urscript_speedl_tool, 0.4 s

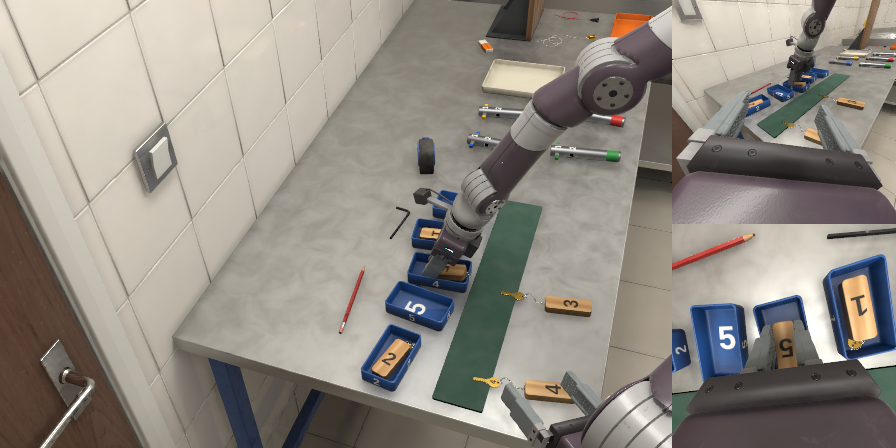R 104 963 952, -36 92 16, 39 0 92, 29. L 214 848 582, -38 7 92, 90 28 34, 94. Camera 993, -6 66 75, 100 9 0

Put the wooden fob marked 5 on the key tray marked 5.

speedl(in_tool([0.051, -0.003, -0.107, 0.00, 0.05, 0.00]), a=5) # right
rq_move(207) # right
speedl(in_tool([0.000, 0.000, 0.000, 0.00, 0.00, 0.00]), a=5) # left
rq_move(0) # left
